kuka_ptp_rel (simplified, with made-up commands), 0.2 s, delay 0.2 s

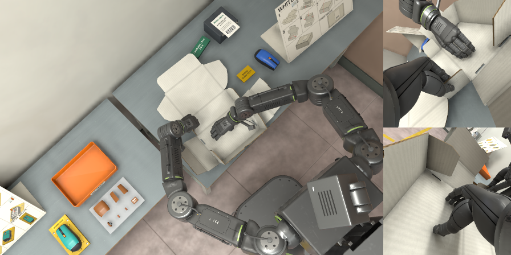R joints 70 24 -95 85 88 -41 -26, 497 27 14, 0 0 -100, 16 99 0, 61, tips 13 2 104, 18 77 105, 4 75 104, -10 76 102, -23 78 91. L joints 74 33 -85 65 113 -60 -79, 595 124 68, 15 -1 -99, 11 99 0, 0, tips 12 -32 105, 18 -42 106, 3 -41 104, -11 -39 102, -23 -40 91. Torso joints 715. Base. Camera 213 311 1540, 25 -12 -96, -63 -77 -7

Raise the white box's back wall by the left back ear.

R: PTP_REL {A1 -0.02, A2 -0.03, A3 0.03, A4 -0.11, A5 0.09, A6 -0.02, A7 -0.12}
R: GRIP(46.6)
R: SET_thumb({thumb_x 0.0, thumb_y 3.2, thumb_z -0.6})
R: SET_index({index_x -0.1, index_y -1.1, index_z -0.4})
R: SET_middle({middle_x 0.0, middle_y -1.0, middle_z -0.7})
L: PTP_REL {A1 -0.89, A2 2.82, A3 -0.57, A4 6.01, A5 -2.01, A6 2.22, A7 3.06}
L: GRIP(0.4)
